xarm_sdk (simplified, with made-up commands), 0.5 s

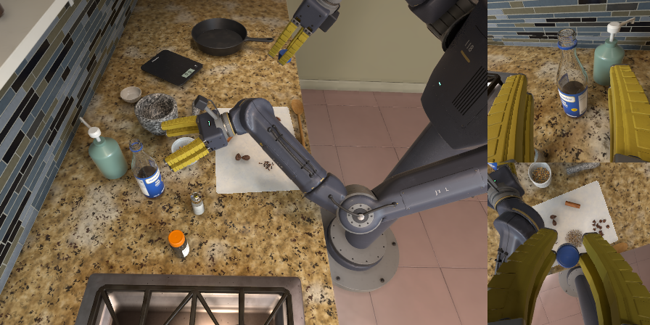R 604 -32 391, 39 -20 -90, -47 -89 0, 29. L 896 88 200, 95 15 -28, 16 -99 0, 93. Camera 758 575 788, -8 -59 -81, -100 9 4
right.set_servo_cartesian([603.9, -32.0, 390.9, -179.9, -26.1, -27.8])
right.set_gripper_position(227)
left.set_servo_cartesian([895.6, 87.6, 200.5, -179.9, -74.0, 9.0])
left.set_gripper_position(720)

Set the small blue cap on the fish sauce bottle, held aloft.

right.set_servo_cartesian([603.8, -32.0, 390.9, -179.9, -26.1, -27.8])
right.set_gripper_position(203)
left.set_servo_cartesian([911.2, 90.4, 170.4, -180.1, -74.0, 9.1])
left.set_gripper_position(718)
